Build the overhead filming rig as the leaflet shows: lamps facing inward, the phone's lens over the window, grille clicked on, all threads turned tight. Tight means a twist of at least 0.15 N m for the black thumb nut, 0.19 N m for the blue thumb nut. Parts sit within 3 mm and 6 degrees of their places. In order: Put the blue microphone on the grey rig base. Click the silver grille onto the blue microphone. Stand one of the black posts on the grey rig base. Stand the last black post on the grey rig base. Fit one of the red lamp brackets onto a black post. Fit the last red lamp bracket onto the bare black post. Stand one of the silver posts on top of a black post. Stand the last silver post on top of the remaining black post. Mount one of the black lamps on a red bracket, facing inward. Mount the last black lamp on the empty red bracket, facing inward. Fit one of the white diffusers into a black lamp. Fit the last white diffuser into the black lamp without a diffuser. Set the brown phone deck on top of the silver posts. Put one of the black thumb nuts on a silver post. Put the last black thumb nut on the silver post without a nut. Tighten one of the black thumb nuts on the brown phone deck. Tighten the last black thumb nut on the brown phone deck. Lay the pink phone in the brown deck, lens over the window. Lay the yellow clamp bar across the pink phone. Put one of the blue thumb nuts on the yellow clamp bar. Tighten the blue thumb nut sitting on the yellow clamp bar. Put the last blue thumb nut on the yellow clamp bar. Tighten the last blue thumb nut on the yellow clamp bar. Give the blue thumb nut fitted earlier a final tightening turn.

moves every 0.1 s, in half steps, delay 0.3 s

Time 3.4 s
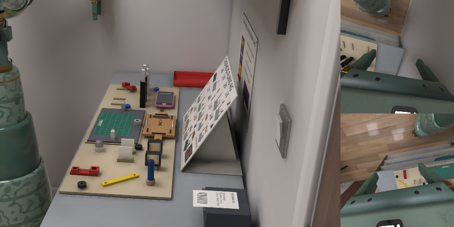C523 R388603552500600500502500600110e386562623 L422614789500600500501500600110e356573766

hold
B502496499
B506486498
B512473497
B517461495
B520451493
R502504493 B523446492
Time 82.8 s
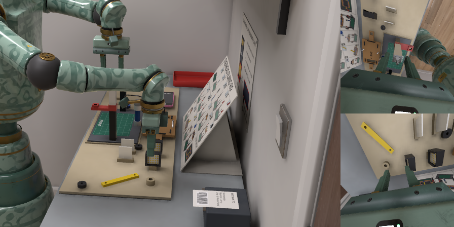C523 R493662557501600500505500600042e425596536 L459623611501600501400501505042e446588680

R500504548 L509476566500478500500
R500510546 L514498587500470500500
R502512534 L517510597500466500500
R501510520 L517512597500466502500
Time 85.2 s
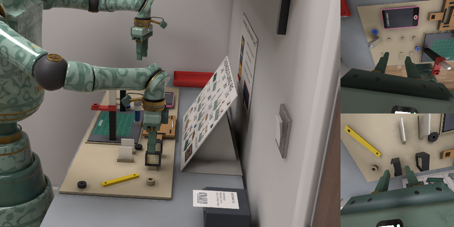C523 R494664568501600500505500600042e428598540 L478639717500600499469499405045e423591762

L511528566500478498500
L506520544500486500500
L503510520
L500504506502498498500
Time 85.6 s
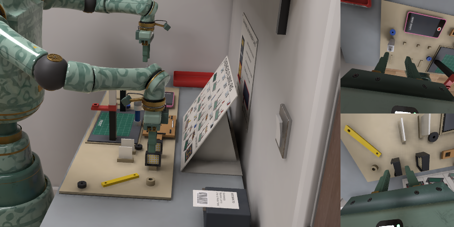C523 R494664568501600500505500600042e428598540 L482647736499600500491500400045e417592767

hold
hold
L500506498
L502518498500502502500
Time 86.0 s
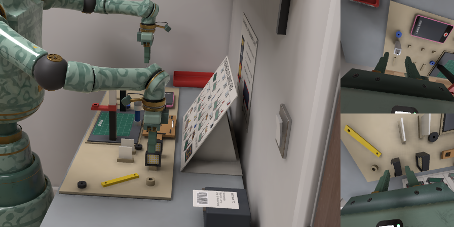C523 R494664568501600500505500600042e428598540 L483649740500600500495500400045e416593767

L500540498
L500560500
L498570502
L498566500
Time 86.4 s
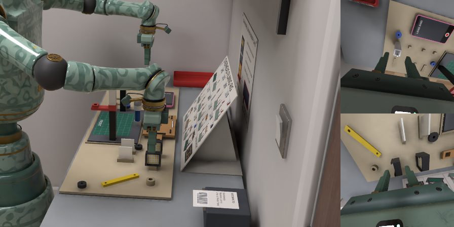C523 R494664568501600500505500600042e428598540 L483652740499600500494500400045e416594767

L498544500
L500522500
L500508498
L498504498500500500460
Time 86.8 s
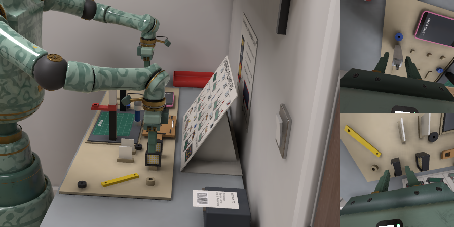C523 R494664568501600500505500600042e428598540 L483666740499600500494500400045e416600765

L498502500500500500460
L498500500500500500467
hold
L500498500
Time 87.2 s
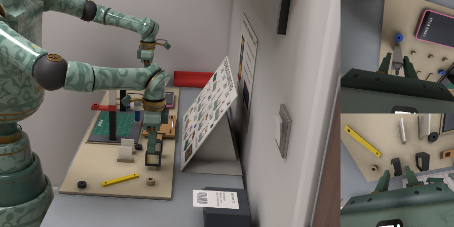C523 R494664568501600500505500600042e428598540 L483668740499600500494500400022e416601764

L500488500
L500476500
L498468500
L498464496500498500500
L493452482500488500500
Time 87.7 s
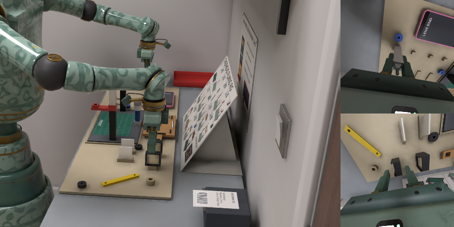C523 R494664568501600500505500600042e428598540 L483666740499600500494500400022e416601764

L488442465500476500500
L483438447500466500500
L481438437500460500500
L481440433500456502500
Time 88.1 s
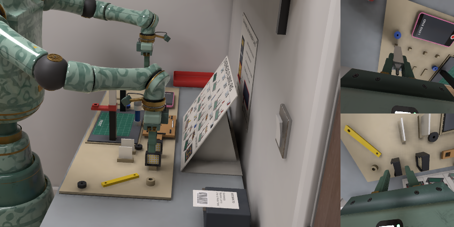C523 R494664568501600500505500600042e428598540 L482658737500600500500500400022e416598766

L479442433498456502500
L478444431498456502500
L478446431500454500500
L478446429500454500500
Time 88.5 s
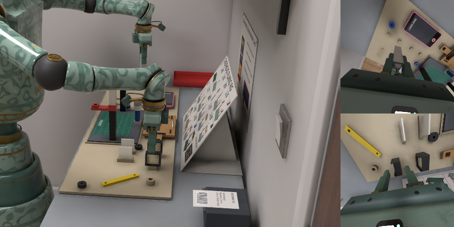C523 R494664568501600500505500600042e428598540 L478645724500600500530500404022e418593766

L478448427500454502500
L476450429500454502500
L476452427498452502500
L476454427498452500500
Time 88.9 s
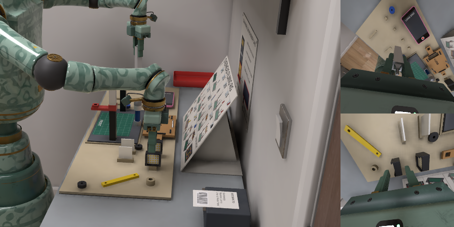C523 R494664568501600500505500600042e428598540 L474634710500600500559500419022e423587763

L478456427500452500500
L476458425500452500500
L476464423500450502500
L476482423498450502500
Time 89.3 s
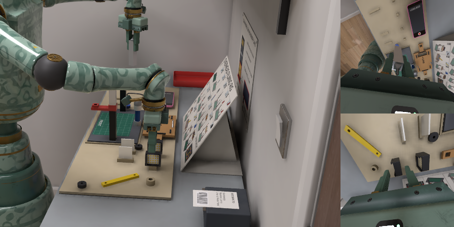C523 R494664568501600500505500600042e428598540 L469624694500600500583500445022e431578757

L476502427498450500500
L481518443500462500500
L488522463500476500500
L493516482498488500500
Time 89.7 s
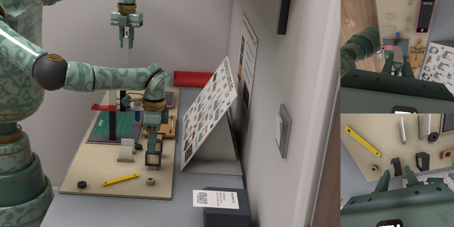C523 R494664568501600500505500600042e428598540 L464619678499600500598501479022e438569747

hold
hold
hold
L500500508500498500500
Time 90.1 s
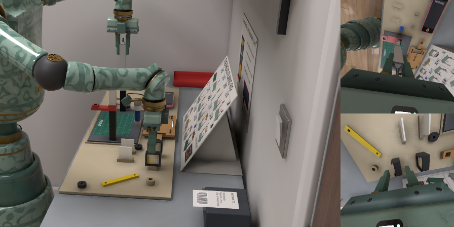C523 R494664568501600500505500600042e428598540 L462622671499600500600501495022e442569741

L501502516500496498500
L499504518
L499504514500498500500
L498504508
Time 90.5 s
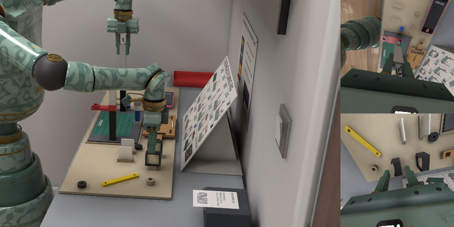C523 R494664568501600500505500600042e428598540 L462622672499600500600501496022e441569741

L500504504
L500504502
L498504502
L498506502
